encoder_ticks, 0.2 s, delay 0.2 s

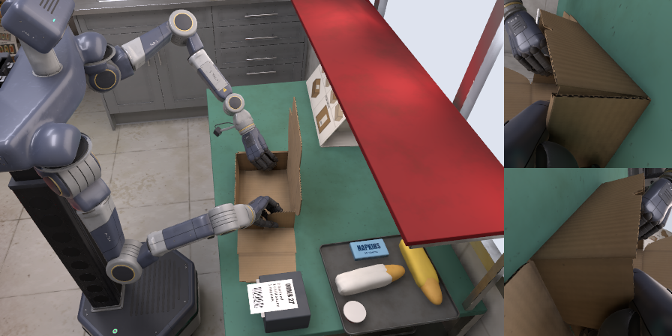R joints 43 22 -39 95 48 -70 -97, 556 -189 26, 67 -11 -73, 13 99 -2, 0, tips 9 40 124, 22 52 124, 3 52 126, -12 52 121, -28 51 110. L joints 28 96 -130 82 -6 8 53, 576 54 24, 59 -6 -80, 10 100 0, 5, tips 13 -34 124, 21 -54 124, 4 -55 125, -13 -55 121, -28 -55 110. Torso joints 581. Base. Camera 424 -879 982, 7 69 -72, 99 -12 -1
2533,2303,1602,3131,2594,1253,948,0,9,40,124,22,52,124,3,52,126,-12,52,121,-28,51,110,2366,3142,575,2985,1980,2141,2648,5,13,-34,124,21,-54,124,4,-55,125,-13,-55,121,-28,-55,110,581,0,0,2048

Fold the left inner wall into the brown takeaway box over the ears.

2530,2307,1603,3125,2596,1256,948,0,18,70,109,20,40,118,5,41,120,-12,49,120,-27,48,109,2391,3077,601,2973,1943,2130,2591,0,17,-50,119,20,-51,122,4,-52,124,-13,-54,120,-27,-54,109,580,0,0,2048
